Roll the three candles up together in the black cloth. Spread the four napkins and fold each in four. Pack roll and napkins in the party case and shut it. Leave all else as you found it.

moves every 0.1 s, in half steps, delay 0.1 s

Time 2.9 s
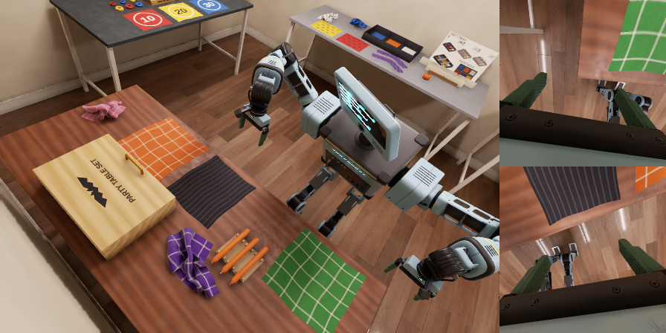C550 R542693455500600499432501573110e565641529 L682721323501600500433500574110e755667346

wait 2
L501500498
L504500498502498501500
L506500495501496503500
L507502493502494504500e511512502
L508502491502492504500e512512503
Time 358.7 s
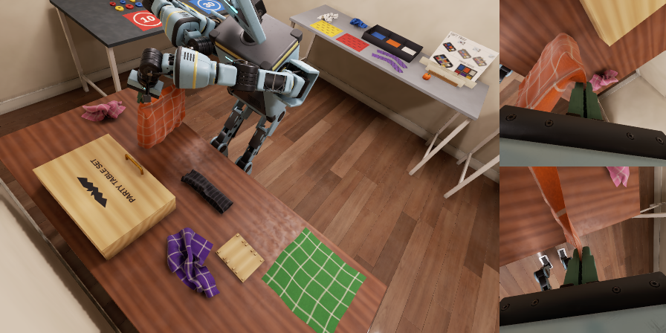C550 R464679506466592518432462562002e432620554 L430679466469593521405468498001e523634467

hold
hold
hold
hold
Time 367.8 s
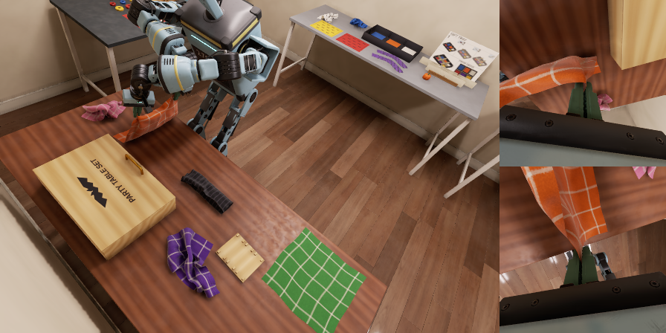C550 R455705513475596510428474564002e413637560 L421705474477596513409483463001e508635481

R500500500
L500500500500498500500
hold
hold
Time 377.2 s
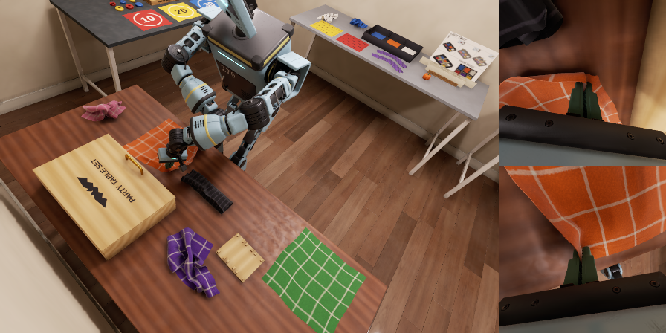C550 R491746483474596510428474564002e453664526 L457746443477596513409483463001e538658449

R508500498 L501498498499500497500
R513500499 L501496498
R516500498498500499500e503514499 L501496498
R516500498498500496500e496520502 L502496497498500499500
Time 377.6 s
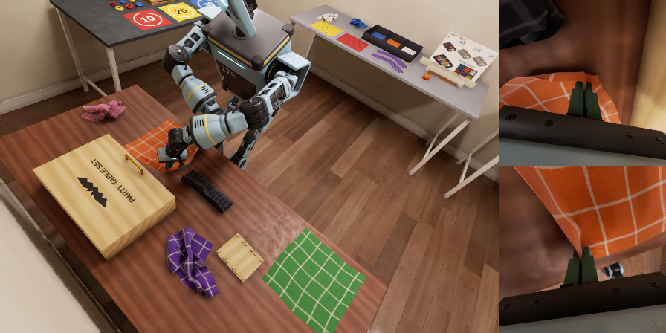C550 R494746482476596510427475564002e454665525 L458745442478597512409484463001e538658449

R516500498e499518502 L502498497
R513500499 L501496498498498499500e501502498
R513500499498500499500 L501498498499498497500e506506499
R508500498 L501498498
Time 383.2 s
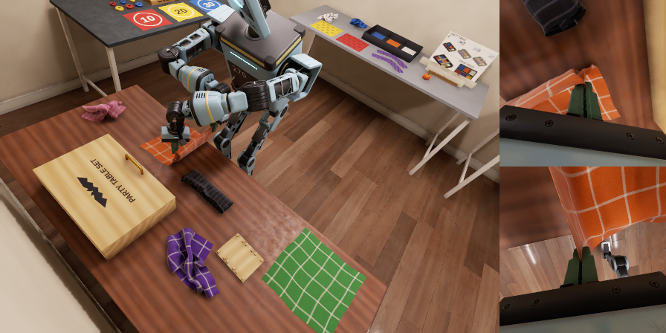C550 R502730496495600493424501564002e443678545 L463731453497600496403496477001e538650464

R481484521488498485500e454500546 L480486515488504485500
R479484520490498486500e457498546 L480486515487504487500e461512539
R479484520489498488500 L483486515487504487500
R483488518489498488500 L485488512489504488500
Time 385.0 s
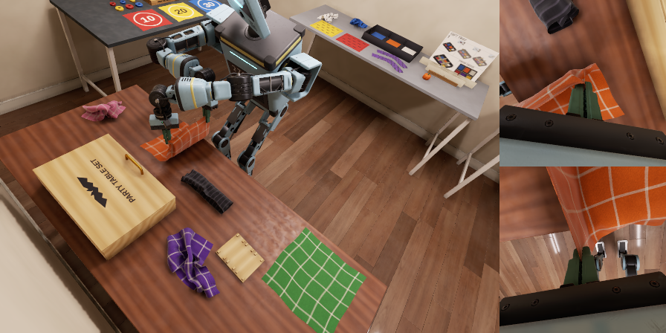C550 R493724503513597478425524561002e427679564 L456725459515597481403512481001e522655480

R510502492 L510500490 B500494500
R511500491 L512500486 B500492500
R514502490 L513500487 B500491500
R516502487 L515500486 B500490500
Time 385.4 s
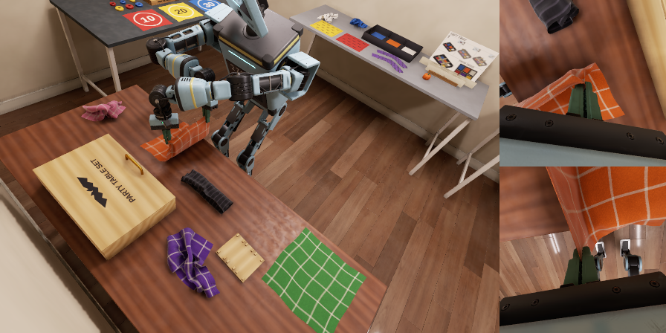C550 R493724503513597478425524561002e426679564 L456725459515597481402512481001e522654479

R517502485 L517500482 B500490500
R520500485 L520500482 B500489500
R521500483 L521500480 B500487500
R521500483 L521500480 B500486500
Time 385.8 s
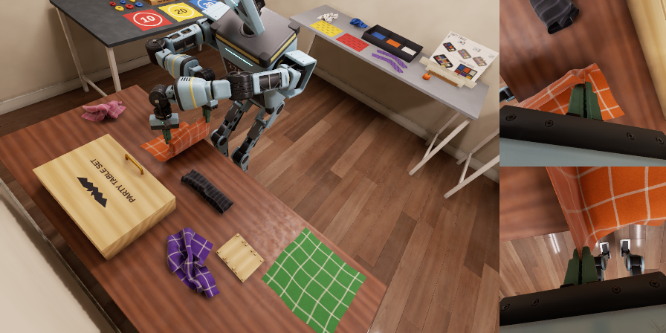C550 R494724503513597478425524561002e426680563 L456725459515597481402511481001e522652478

R521502483 L521500480 B500486500
R525502481 L522500479 B501485500
R526502479e522494474 L525500478e520486482 B501484501
R525502478 L525502478 B500484501
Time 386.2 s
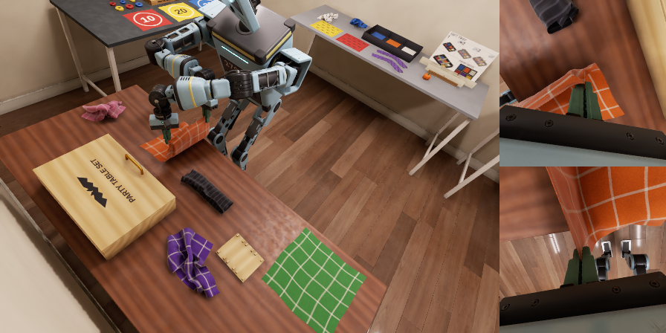C550 R493725503513597478425524561002e425679562 L456725459515597481402512481001e521650478

R526500479 L526500476 B500484500
R528500480 L526500476 B500484500
R528500476 L526500476 B500483500
R526502476 L526500476 B500483500
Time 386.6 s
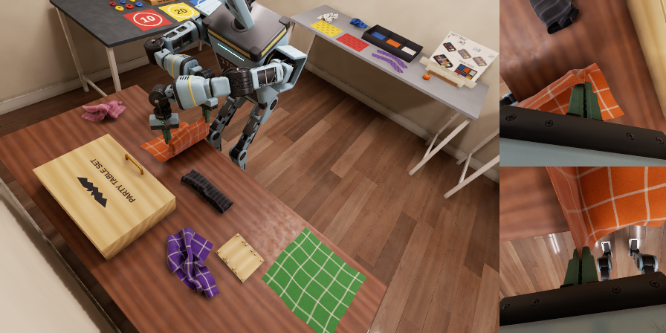C550 R493724503513597478425524561002e425679562 L456725459515597481403512481001e521648479

R527500477 L527500477 B500483500
R529500479 L527500477 B500483500
R529500479 L527502475 B500483500
R526502479 L525502478e520488489 B500484500
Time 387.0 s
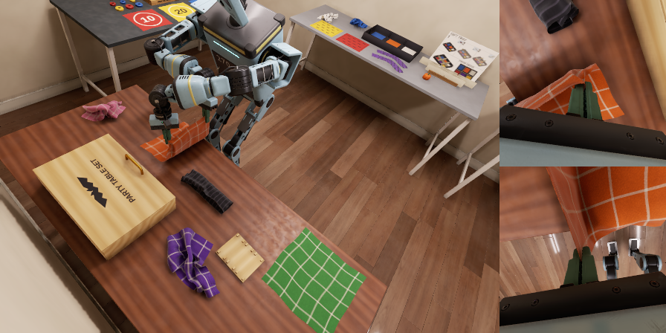C550 R493724503513597478425524561002e425679562 L456725459515597481402511481001e521647480

R525502478 L523500480e520490489 B500484500
R526500479 L523498480e521492487 B500485500
R525500481e525494481 L523500480 B500485501
R523500480 L522500481 B500486501
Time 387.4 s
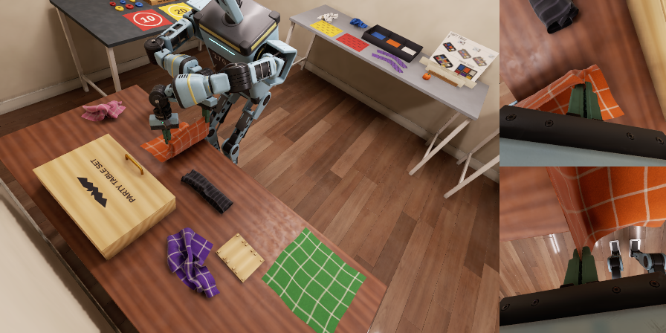C550 R493725503513597478425524561002e425679562 L456725459515597481403512481001e520645481

R522498481 L520498482 B500486500
R520502485 L518502484 B500487500
R518502484 L516500484 B500488500
R517502485 L516500484 B500489500
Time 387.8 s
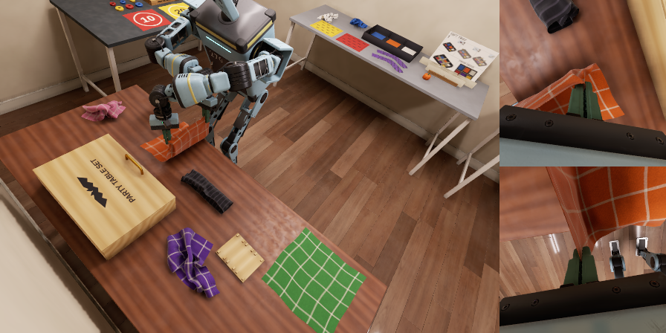C550 R493724503513597478425524561002e425678563 L456725459515597481403512481001e519645483

R516500487 L516500487 B500491500
R515500488 L513500487 B500492500
R514500490499500502500 L511500491 B500492500
R510500492 L510500492 B500493500
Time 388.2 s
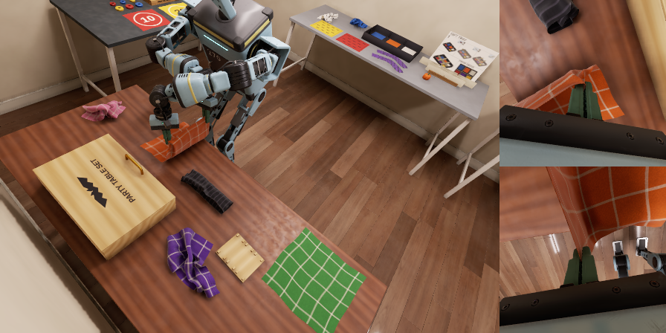C550 R494725503513597478425524561002e426678564 L456725459515597481403511481001e519644484

R506500495 L507498493 B500495500
R506500495 L506500495 B500496500
R505500496 L503500495
L501500498
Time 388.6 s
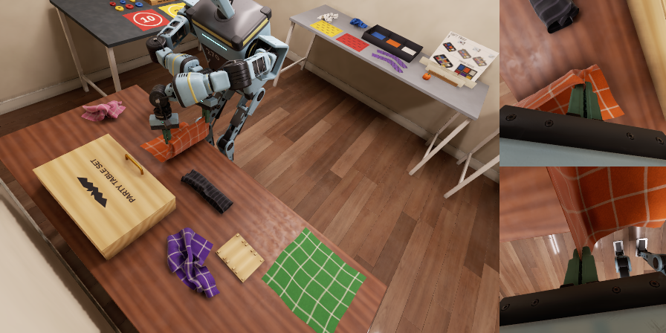C550 R493725503513597478424524561002e427678564 L456725459515597481403511481001e519644485

hold
hold
hold
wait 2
R498502503 L498502503
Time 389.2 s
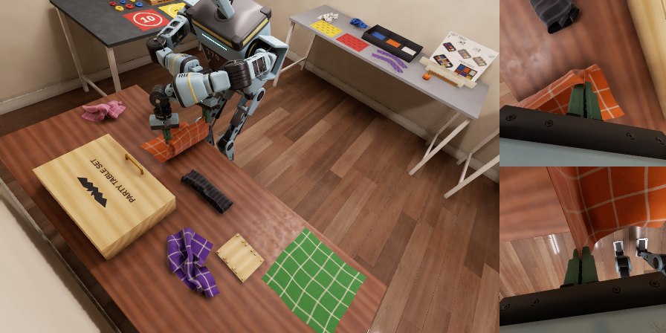C550 R493725503513597478425524561002e427678564 L456725459515597481403511481001e519644485

R494504505498500499500 L494504505498500499500
R489506509498500496500 L487506508498500496500
R484508513496500495500 L482508512496500495500e476514510
R480512518495500494500 L479510517495500494500e472522510
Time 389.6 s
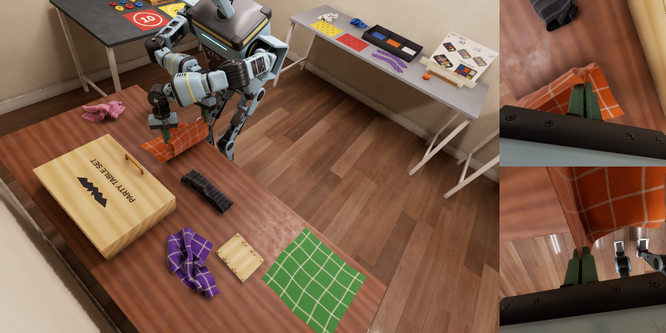C550 R491726505515596476425526561002e423679566 L454726461517596479403513481001e516646486

R481514521496498492500 L478512519493500493500e467522514
R477514523496498492500 L478514519493500493500
R477510520494500491500 L475512519495500494500
R478514521495500494500 L475514519496500492500
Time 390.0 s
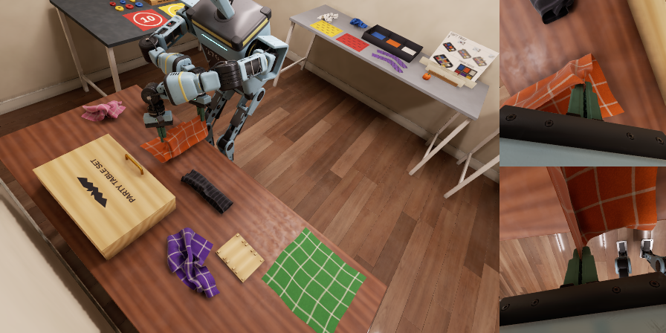C550 R487728508519594473426532559002e416683570 L450728464522594475404517480001e511649488

R479518520495498494500 L476516518493500493500
R480520518495498494500 L480520515495500494500
R482522519496500492500 L481522514495500494500
R483524518496500495500 L481524514495500494500
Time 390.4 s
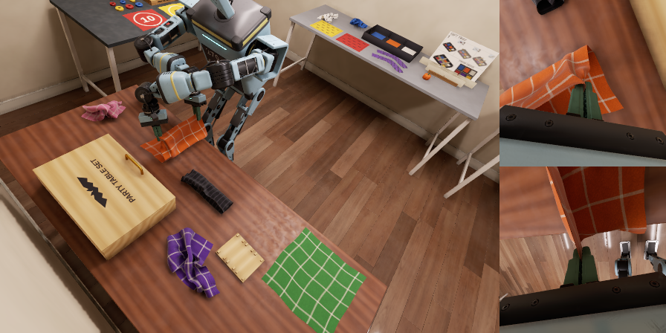C550 R482732512524592469427539557002e409687577 L445732468527592472405521478001e503653493

R484528516496498495500 L481526514496500495500
R484528516496498495500 L482526512496502495500
R486528517496500495500 L485526512495502494500e478536521
R487524515496500495500 L485524512
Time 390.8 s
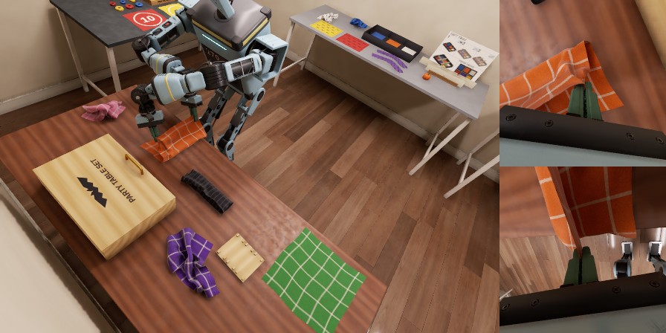C550 R478738516528589465429544555002e403693585 L441738472531589468406525478001e495661500

R489520512496500495500 L487520508497500498500
R493514507 L491514506497500498500
R496510507 L495510504
R499504504501498498500 L497504501498500499500
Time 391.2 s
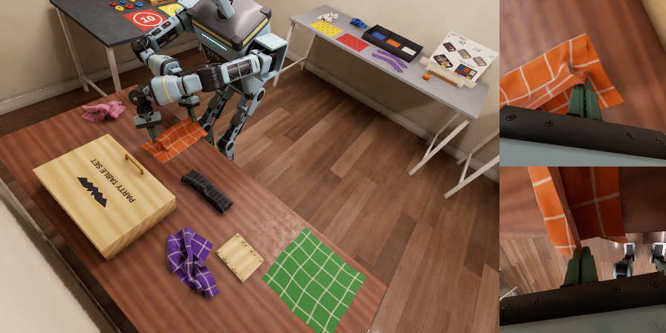C550 R476741517530588464430546555002e401695589 L439741474533588467406526477001e492665503

Re497494501 L499500497
R500502500500500500500
hold
hold
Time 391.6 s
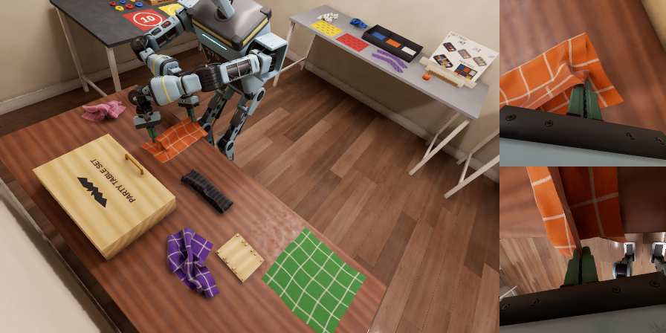C550 R475742518531588464430547554002e401695589 L438742474533588466406526477001e491665504

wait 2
L499502497
R501504503498500499500 L498502499498500499500
R498506503 L497504501497498498500
R497510505498498496500 L494506501495496497500
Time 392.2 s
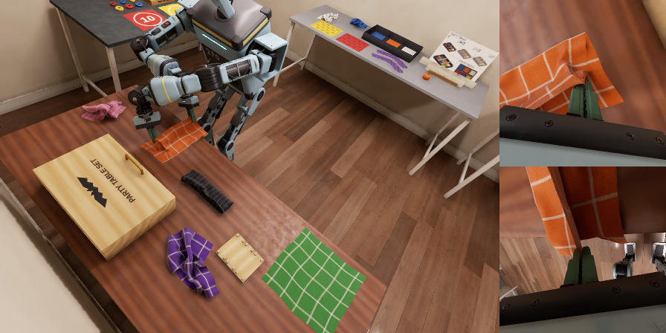C550 R475742518531588463430547554002e400696590 L438742474534587465407527476001e491666505

R497512505498498496500 L493510503495496497500
R496514507496500495500 L493512503492496497500
R496514507496500495500 L493512503491496496500
R494514508496498495500 L493510503491496496500
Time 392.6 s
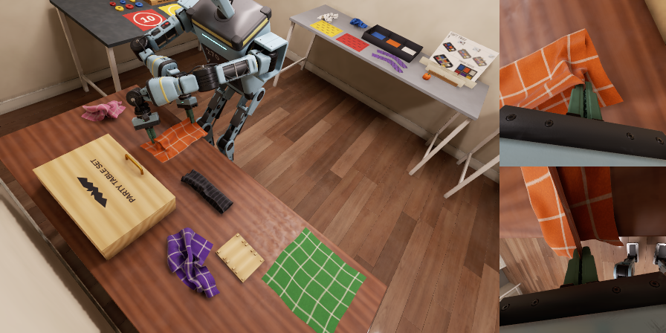C550 R474745519534585461432551552002e399698594 L437745475538585462408528471001e487671510

R496512507 L493510503493496496500e488530528
R497512505498500496500 L496508502495496497500e490530522
R498508503 L497506501e493520517
R499504502498500499500 L498502499e496512509
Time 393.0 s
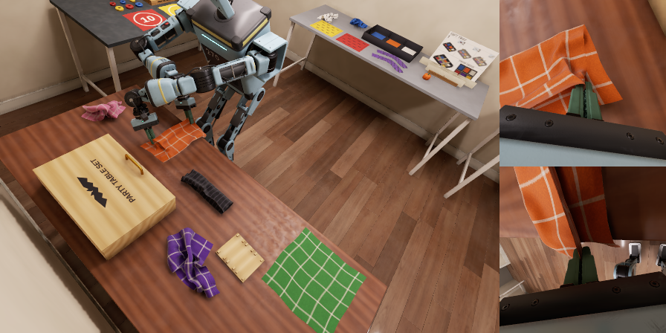C550 R473747520537584459433554551002e397700597 L436746476541582460410529467001e484676515

L498502499498500499500
hold
hold
hold
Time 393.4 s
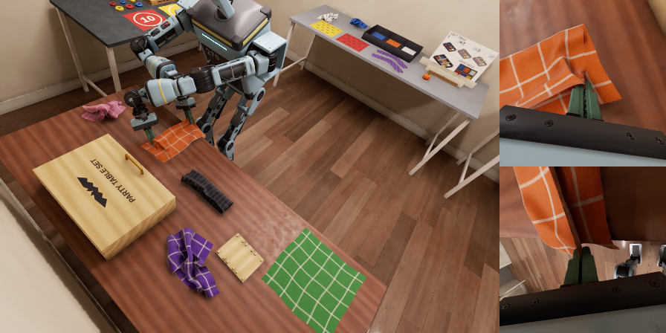C550 R473748520537583459433554551002e398700598 L435747476541582460410529467001e484678517

hold
L499500497500500500540
L498500496500500500540
L495500494500500500540
L495500494500502500529
R498500499
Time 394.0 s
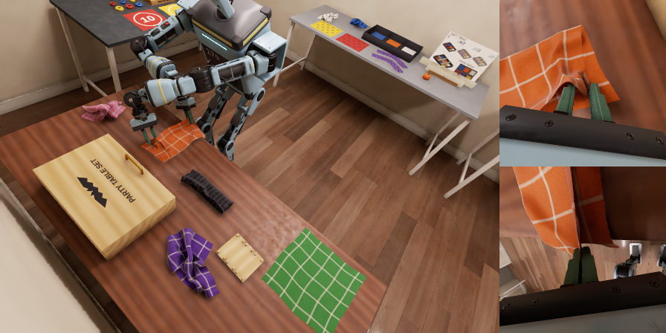C550 R473748520537584459433554551002e398700598 L435747476541582460410529467037e482680521

hold
hold
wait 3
L498500499501498503500
L497500498502498504500
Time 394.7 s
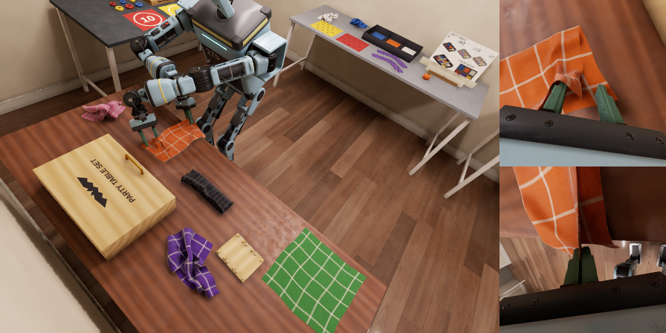C550 R473748520537584459433554551002e398700597 L434747475541582459410529467044e482680520

L497502498504496508500
L494502498505494511500
L493500496505494513500
L492500494507494514500
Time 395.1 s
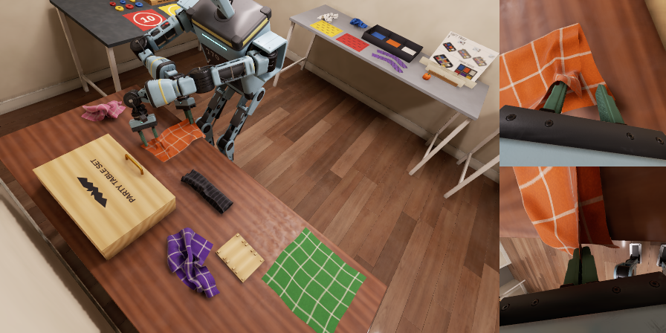C550 R473748520537584459433554551002e398700597 L434747475538585463410525465044e483678518

L493500493507494514500
L489502495507494514500
L489500495507494514500
L486500495509494516500
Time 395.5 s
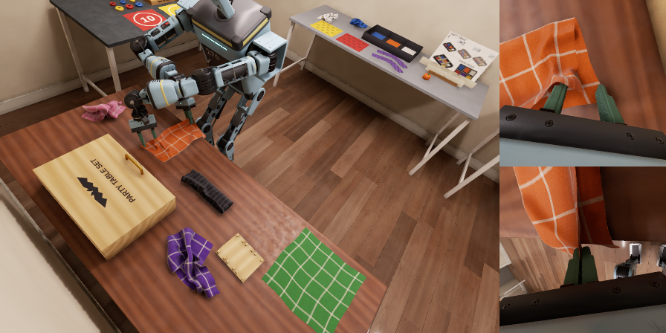C550 R473748520537584459433554551002e398700597 L431747474529591469409516462044e487676511

L483498493507498514500
L481498492507500514500
L480498494508500513500
L480498494508500513500
